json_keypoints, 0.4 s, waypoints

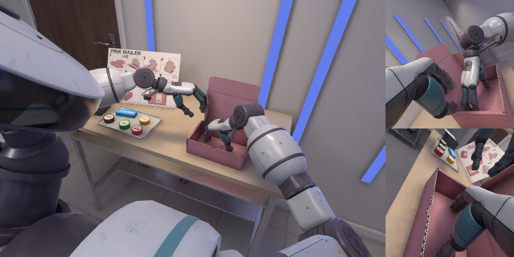R 796 -75 820, 16 -4 -99, 36 93 2, 112, tips 19 -10 153, 27 122 155, 6 122 155. L 812 43 956, 23 -44 -87, -39 78 -49, 30, tips 21 -32 154, 30 -85 155, 6 -81 154. Base. Camera 43 -249 1445, 76 30 -58, 39 -92 4
{"right": {"points": [776.1, -70.6, 938.8, 772.1, -136.6, 818.9, 819.6, -13.9, 822.1], "thumb": [19.1, -9.8, 152.7], "index": [27.4, 122.2, 154.7], "middle": [6.0, 122.2, 154.7]}, "left": {"points": [784.9, 95.6, 1060.6, 802.2, 62.4, 943.8, 821.8, 23.2, 968.7], "thumb": [21.3, -32.2, 153.5], "index": [30.4, -84.6, 154.9], "middle": [5.6, -81.3, 153.9]}, "base": [0.0, 0.0, 0.000]}

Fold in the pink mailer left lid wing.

{"right": {"points": [777.5, -71.8, 927.8, 775.6, -130.2, 807.9, 816.9, -21.3, 810.8], "thumb": [21.3, -4.7, 154.1], "index": [30.2, 121.7, 155.5], "middle": [6.0, 122.5, 154.7]}, "left": {"points": [795.6, 39.9, 1070.1, 813.5, 23.9, 949.8, 845.5, -10.4, 970.0], "thumb": [21.6, -32.3, 153.2], "index": [30.3, -83.4, 154.8], "middle": [5.6, -86.2, 155.1]}, "base": [0.4, 0.3, 0.000]}
